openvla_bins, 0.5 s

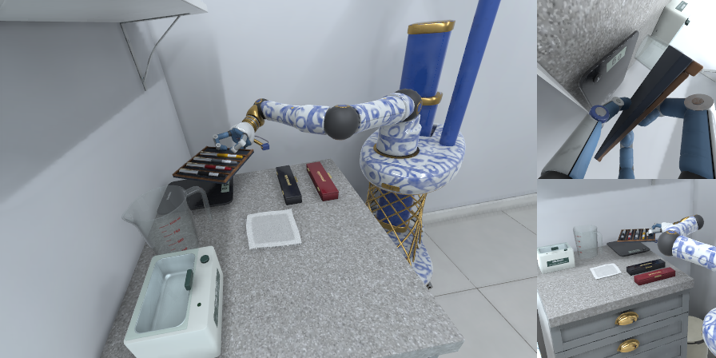R -142 -67 792, -48 75 -45, -29 -62 -73, 9, tips 0 0 147, 16 9 108, -16 9 108. Camera 438, -12 -83 -54

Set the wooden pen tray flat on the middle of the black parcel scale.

72 137 168 124 96 108 24 128 128 128 128 129 128 128 128 128
